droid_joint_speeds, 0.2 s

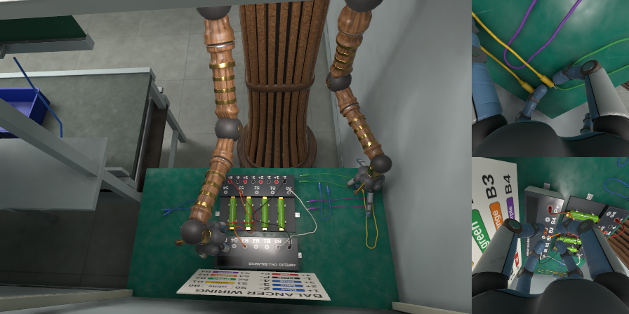R joints -8 40 23 66 -9 -106 -159, 793 -268 252, -3 12 -99, -84 54 8, 40, tips 0 -30 179, 30 0 179, 0 30 179, -30 0 179. L joints 0 -5 21 91 3 -83 70, 480 408 2, 5 1 -100, 2 -100 -1, 22, tips 0 20 162, 146 0 158, 2 -22 164, -146 0 157. Torso joints 623. Base. Camera 934 -63 1466, -39 -11 -92, -4 99 -10

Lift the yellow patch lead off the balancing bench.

[0.00, 0.00, 0.00, 0.00, 0.00, 0.00, 0.00, 0.80, 0.000, 0.000, 0.000, 0.000, 0.000, 0.000, 0.000, 0.000, 0.000, 0.000, 0.000, 0.000, 0.00, -0.01, 0.00, 0.00, 0.00, 0.01, 0.00, 0.87, 0.000, 0.000, 0.000, 0.000, 0.000, 0.000, 0.000, 0.000, 0.000, 0.000, 0.000, 0.000, 0.000, 0.000, 0.000, 0.00]
